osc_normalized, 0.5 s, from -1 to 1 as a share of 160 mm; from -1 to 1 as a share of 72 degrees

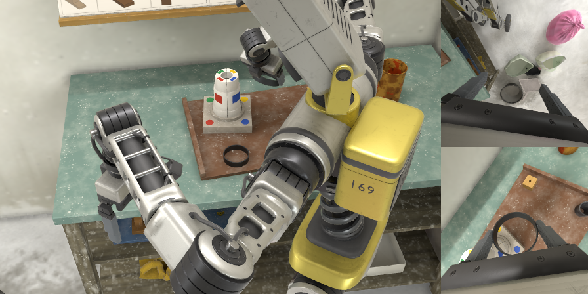R 370 -425 197, 3 -52 -86, -99 8 -8, 88. L 270 343 433, 0 0 -100, 0 100 0, 110. Base. Camera -193 820 1216, 36 -62 -70, -87 -49 -2

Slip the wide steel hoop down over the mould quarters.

[0.583, 0.228, 0.210, -0.257, -0.018, 0.432, -0.43, 0.000, 0.000, 0.000, 0.000, 0.000, 0.000, -1.00, 0.000, 0.000, 0.000]
